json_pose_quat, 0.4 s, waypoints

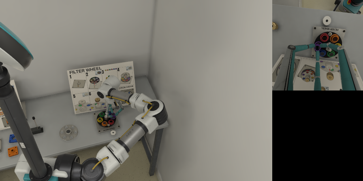R 573 -206 59, -1 0 -100, 3 100 0, 21, tips 0 -17 199, 14 8 199, -15 9 199. Base. Camera -454 -385 1531, 64 3 -76, 8 -100 4
{"arm": {"position": [0.573, -0.206, 0.059], "rotation": [0.003, -0.017, -1.000, 0.002], "gripper": 0.021, "thumb": [0.000, -0.017, 0.199], "index": [0.014, 0.008, 0.199], "middle": [-0.015, 0.009, 0.199]}, "base": [0.000, 0.000, 0.000]}

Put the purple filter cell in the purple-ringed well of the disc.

{"arm": {"position": [0.573, -0.203, 0.055], "rotation": [0.002, -0.017, -1.000, -0.001], "gripper": 0.006, "thumb": [0.000, -0.010, 0.197], "index": [0.004, 0.002, 0.195], "middle": [-0.005, 0.003, 0.195]}}
